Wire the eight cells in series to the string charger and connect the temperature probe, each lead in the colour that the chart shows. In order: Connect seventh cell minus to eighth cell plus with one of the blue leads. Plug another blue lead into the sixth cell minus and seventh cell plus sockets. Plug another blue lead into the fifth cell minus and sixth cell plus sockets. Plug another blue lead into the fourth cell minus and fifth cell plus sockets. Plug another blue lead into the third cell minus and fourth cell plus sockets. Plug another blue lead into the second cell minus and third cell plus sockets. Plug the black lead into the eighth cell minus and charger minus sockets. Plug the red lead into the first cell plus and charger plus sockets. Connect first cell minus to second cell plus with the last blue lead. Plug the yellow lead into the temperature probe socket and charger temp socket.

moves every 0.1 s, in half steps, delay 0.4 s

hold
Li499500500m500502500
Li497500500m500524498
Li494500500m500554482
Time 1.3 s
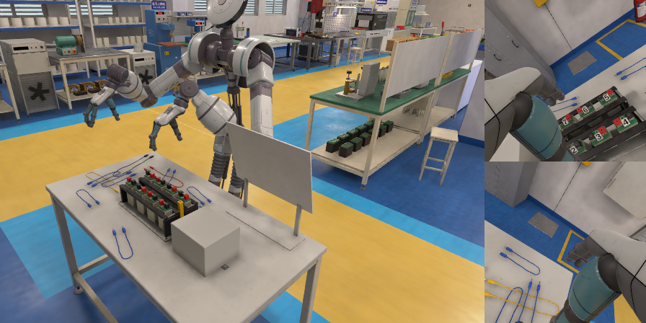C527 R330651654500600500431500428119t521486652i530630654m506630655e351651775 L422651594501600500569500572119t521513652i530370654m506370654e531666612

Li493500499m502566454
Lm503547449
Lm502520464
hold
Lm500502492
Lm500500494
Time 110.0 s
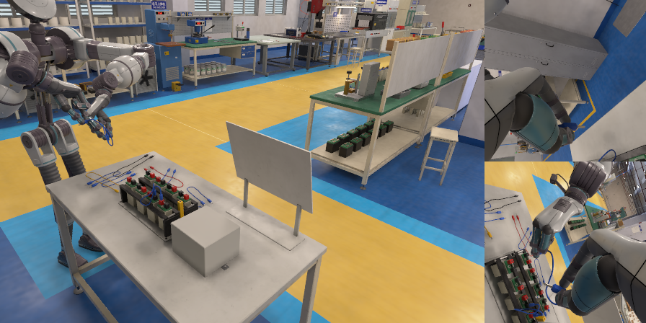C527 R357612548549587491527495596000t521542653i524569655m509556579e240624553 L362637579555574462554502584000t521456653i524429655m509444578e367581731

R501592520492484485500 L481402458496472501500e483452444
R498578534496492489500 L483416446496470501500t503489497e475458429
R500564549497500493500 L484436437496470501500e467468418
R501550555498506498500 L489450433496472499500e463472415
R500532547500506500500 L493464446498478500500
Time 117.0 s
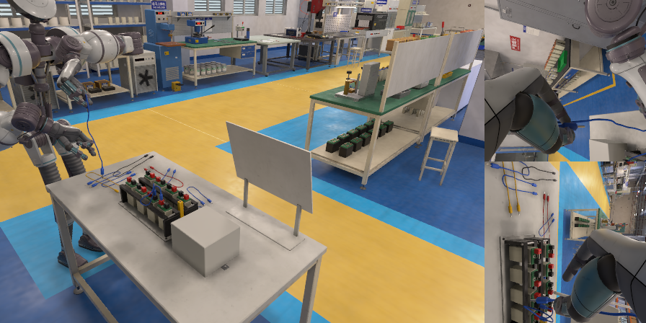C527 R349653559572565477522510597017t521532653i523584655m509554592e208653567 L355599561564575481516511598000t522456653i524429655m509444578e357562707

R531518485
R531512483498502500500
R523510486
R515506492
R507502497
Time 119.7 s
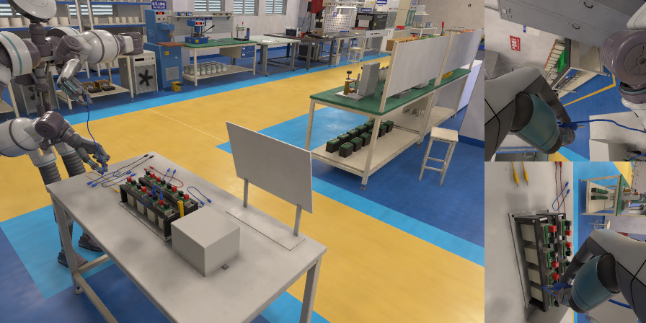C527 R363667555561565455541523588000t521546653i524574654m509555591e218657570 L355599561564575481516511598000t522456653i524429655m509444578e357562707

Rt502511497m500500496
hold
Rm500500496
hold
hold
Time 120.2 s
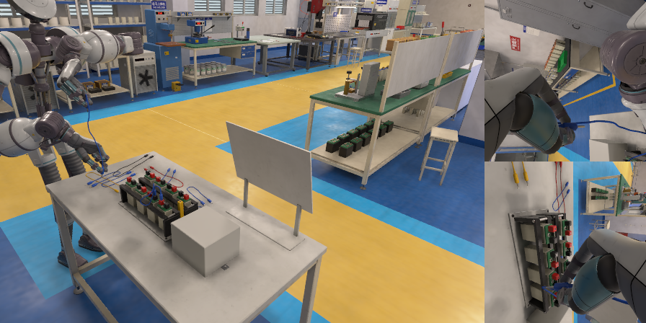C527 R363667555561565455541523588000t521546653i525573655m509554585e218657570 L355599561564575481516511598000t522456653i524429655m509444578e357562707

R510500500502498500500m500501498 L507510505
R522500500506494501500 L516520515500502500500
R546502502512486502500e556500505 L534540528500504500500
R565504501516480503500 L550554539500506500500
R579504501518476501500 L561568547500506500500
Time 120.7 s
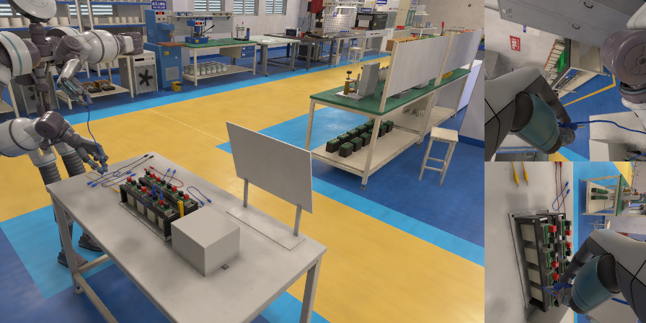C527 R363667555561565455541522588000t521546653i525573655m509554580e218657570 L355599561564575481516511598000t522456653i524429655m509444578e357562707

R583504502518476501500 L563570549500506500500
R583504502520476501500 L561572551502506498500e524536561
R579504501518476501500 L559570550502506498500e520530560
R575510500518476501500 L559570548500508500500e518534560
R568518503518476501500 L559570548500508500500
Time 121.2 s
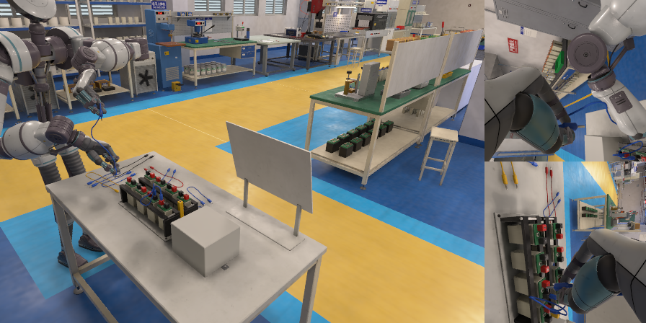C527 R378668556566570474526511596000t521546653i525573655m509555579e233656571 L366611570563574479520510597000t522456653i524429655m509444578e362570717

R560530504516478503500 L561572551502506500500
R550540504514482502500 L561570549500506500500
R542540505512484502500 L561570549500506500500
R534540506510488502500 L559570548500506500500e506522548
R526532504504492501500t503511496m500501500 L555564548500506500500
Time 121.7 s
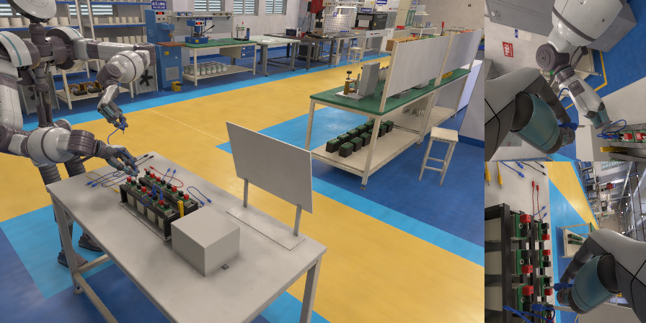C527 R396670557568573499506496600000t521546653i525573655m509555579e262648575 L379628582563574476526509596000t522456653i524429655m509444578e367579733

R516526503 L552560543500506500500
R508518501500500502500 L539548533500506500500
R504510501 L523528520
L511512510
L502506502502500500500
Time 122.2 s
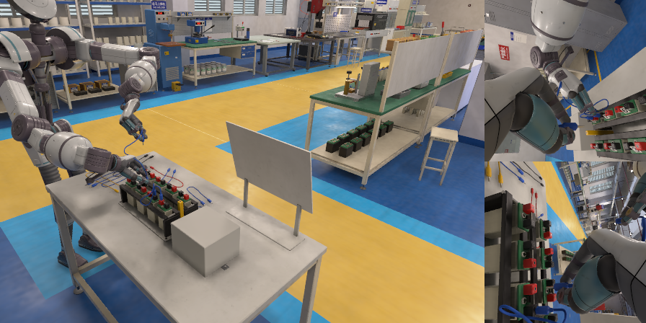C527 R407680560567573517491485598000t521546653i525573655m509556579e282637581 L396648595562574472532509594000t522456653i524429655m509444578e369587746

hold
hold
hold
R500504500
R500506498
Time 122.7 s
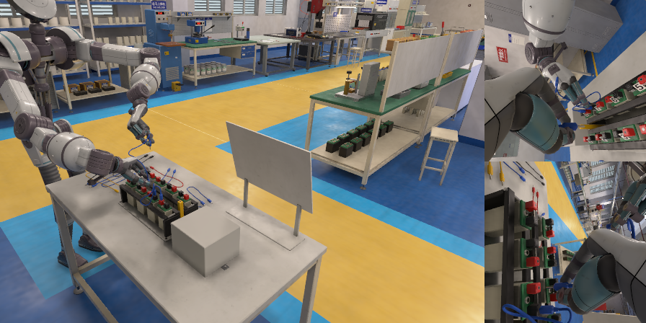C527 R408682560566573517492485599000t522546652i525573655m509556579e285635582 L401653599561574471534508594000t522456653i524429655m509444578e369589750

R498508498
R498510498
R498512500
R500508500
R502506502
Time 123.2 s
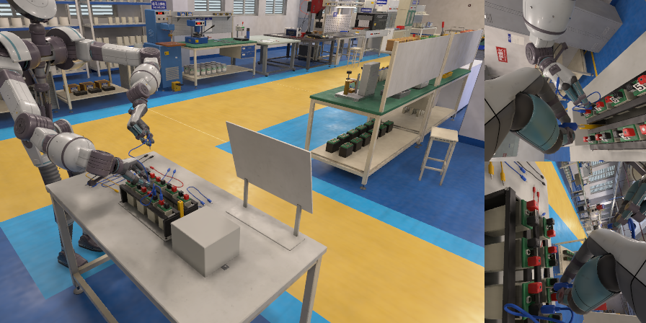C527 R408683560566573517492485599000t522546652i525573655m509556579e285635582 L401653599561574472534508594000t522456653i524429655m509444578e369588749

R504506503
R504506503
R504506503
R502506502
R500506502
